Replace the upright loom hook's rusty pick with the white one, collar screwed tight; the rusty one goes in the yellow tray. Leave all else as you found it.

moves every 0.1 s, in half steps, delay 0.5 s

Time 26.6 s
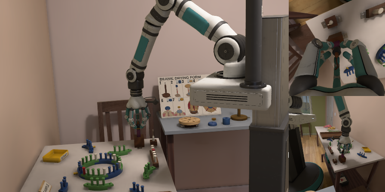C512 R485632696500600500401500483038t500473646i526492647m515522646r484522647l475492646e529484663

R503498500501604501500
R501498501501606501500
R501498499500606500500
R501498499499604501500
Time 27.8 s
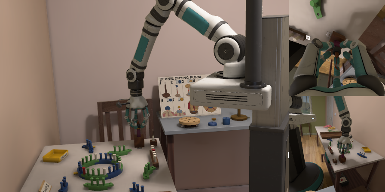C512 R485632696500600500558500581038t500473646i526492647m515522646r484522647l475492646e529484663

R501498499500594500500t500503500i496501500m499498501r502497500l503501500
R501498501500578500500t500507500i495502500m496495500r504494500l507502500
R501498501500552500500t500510500i494502500m494492500r503496500l505501500
R503498500500522500500t500505500i494502500m497495500r503496500l505502500
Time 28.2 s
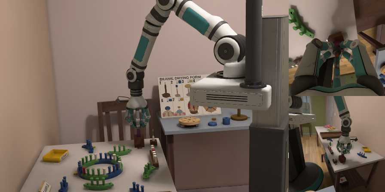C512 R485632696500600500599500516038t500473646i526492647m515522646r484522647l475492646e529483663

Rt500504500i495502500m497495500r503496500l505502500
Rt500502498i495501497m497496497r503496498l505502498
R501500499500482500500t500507496i491503494m494491494r506492494l510503494
R501500499500456500500t500509495i489504493m492490493r507490493l512504493
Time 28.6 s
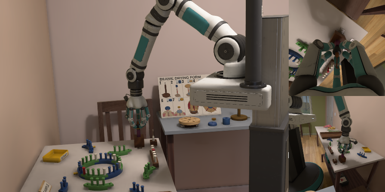C512 R485632696500600500591500460027t500480647i521493647m513518647r487518647l480493647e529484663

R501498501500430500500t500508496m493491494r507492494
R503498500500410500500i490503494l510504494
R503498500500398500500t500508496i489503494m493489493r507491494l511504493
R501496499499394501500t500510495i487504493m492488492r508490493l513505492
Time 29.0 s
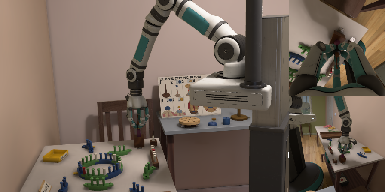C512 R485632696500600500593500462022t500481646i518494646m511515647r489515646l482494647e529484663

R501496499499394501500t500512493i485505491m491486490r509488491l516505490
R503496500500396500500l516505491
R501498501500396500500t500511494
R501498501500396500500r509488492
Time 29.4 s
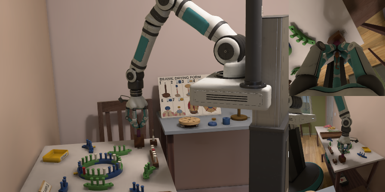C512 R485632696501600500597499524021t500482646i517494646m510515646r489515646l482494646e528484663

R503498500500396500500
R501498499500394500500
R501498499500394500500
R503498500500396500500
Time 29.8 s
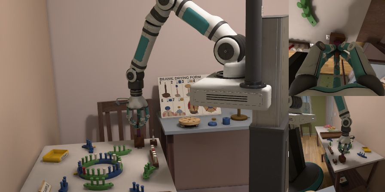C512 R485632696500600500551500586020t500482646i517494645m510515646r489515645l483494646e529483663

R501496501499396501500
R501496501499394501500
R501498501500394500500
R501498499500396500500
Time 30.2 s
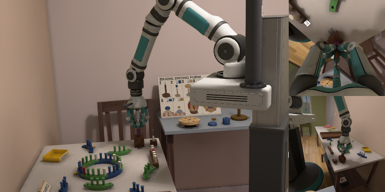C512 R485632695500600500475500597020t500482646i517494645m510515646r489515645l483494646e529483663

R501498499500396500500
R503498500500396500500
R501498499500394500500
R500496500500394500500i486505492m492486491
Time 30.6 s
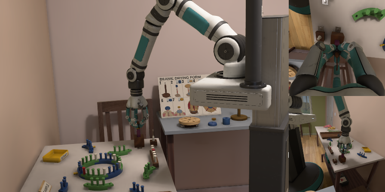C512 R485632696500600500414500551020t500482646i517494645m510515646r489515645l483494646e529483663

R500496500500396500500
R503496500500396500500
R503496500500396500500
R501496499499394501500
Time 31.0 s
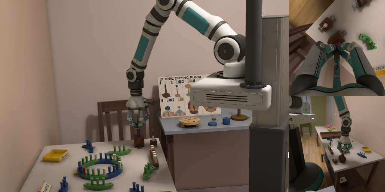C512 R485632696500600500403500475020t500482646i517494645m510515646r489515645l483494646e529483663

R501496499499394501500
R503496500500396500500
R503496500500396500500
R501496499500402500500
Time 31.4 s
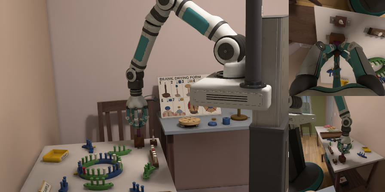C512 R485632696501600500449500414020t500482646i517494646m511515646r489515645l483494646e529483663

R501496499500416500500
R503496500499438501500
R503496500499468501500
hold
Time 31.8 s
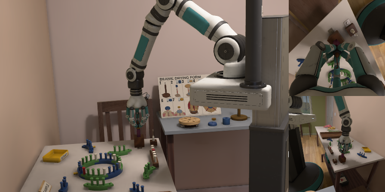C512 R485632696501600500525500403020t500482646i517494646m511515646r489515645l483494646e529483663

Ri488504493m493487492r507489493l514504492
Rt500508496i491503496m496490495r505492496l511503494
hold
R501500499m495490494
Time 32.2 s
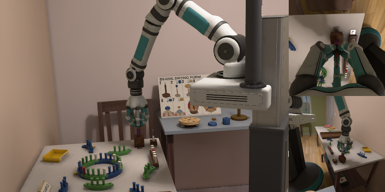C512 R485631696500600500566500424020t500482646i517494646m511515646r489515645l483494646e529483663

R500502500t500505497i494502497m497494496r503495497l507502496
R501502501t500501499i499500499m499499499r501499499l501500499
R503500500t500499500i500500499m500501500r499500500l499500500
Ri501500500r499500500
Rt500499500m501500500r499501500
Ri501500500m501501500l499500500
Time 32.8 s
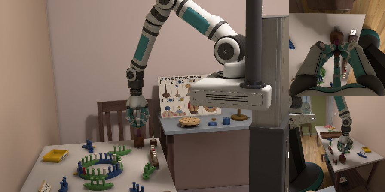C512 R485632696500600500566500424021t500482646i518494646m512515646r489515646l483494646e529483663

Rt500496500i504499500m503503500r498503500l496499500
Rt500494500i506498500m503504500r497505500l494498500
Rm503504500
hold
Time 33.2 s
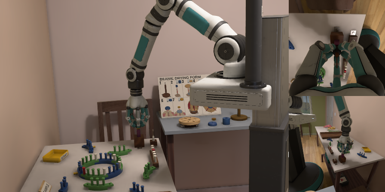C512 R485632696500600500566500424025t500480646i519494646m513517646r487517646l481493646e529483663

R501498499500510500500
R501498499500536500500t500499500
R501498501500562500500
R501500501500586500500
R503500500500600500500
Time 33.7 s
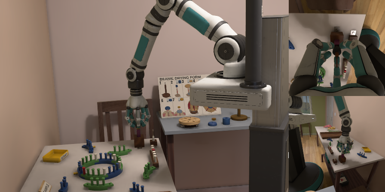C512 R485632696500600500566500424036t500474646i525492646m516521646r485521646l475492646e529483663

R501498499500604500500
R501498499501604499500
R503498500501604499500
R503498500500604500500
